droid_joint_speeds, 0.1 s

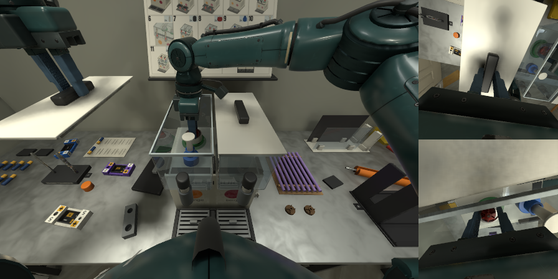R joints 115 2 -107 75 119 -82 157, 466 49 260, 0 0 -100, -100 0 0, 37. L joints 137 53 -104 97 -59 110 -134, 395 276 421, 0 -1 -100, 0 -100 1, 21. Torso joints 384. Base. Head 0 41. Camera 114 0 531, 75 0 -66, 0 -100 0

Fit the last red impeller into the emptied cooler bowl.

[0.00, 0.00, 0.00, 0.00, 0.00, 0.00, 0.00, 0.61, 0.00, 0.00, 0.00, 0.00, 0.00, 0.00, 0.00, 1.00, 0.000, 0.000, 0.000, 0.00, 0.00, 0.00]
